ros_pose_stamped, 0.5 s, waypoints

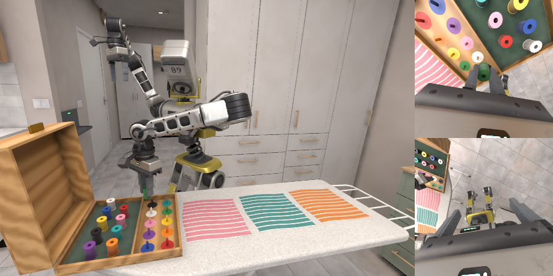R 316 -129 1338, 0 0 -100, 0 -100 0, 110. L 416 222 967, 0 -1 -100, 11 -99 1, 24. Base. Camera 708 748 1310, -72 -64 -26, -67 74 2
right_pose: {position: {x: 0.3159, y: -0.1290, z: 1.3378}, orientation: {x: -1.000, y: 0.000, z: 0.000, w: 0.001}}
right_gripper: {position: 0.1100}
left_pose: {position: {x: 0.4160, y: 0.2222, z: 0.9675}, orientation: {x: 0.998, y: 0.055, z: -0.002, w: 0.003}}
left_gripper: {position: 0.0238}
base: {forward: 0.0000, left: 0.0000, turn_left: 0.000}

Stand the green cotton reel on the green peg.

left_pose: {position: {x: 0.3768, y: 0.2663, z: 0.9649}, orientation: {x: 0.971, y: -0.239, z: -0.003, w: 0.002}}
left_gripper: {position: 0.0200}
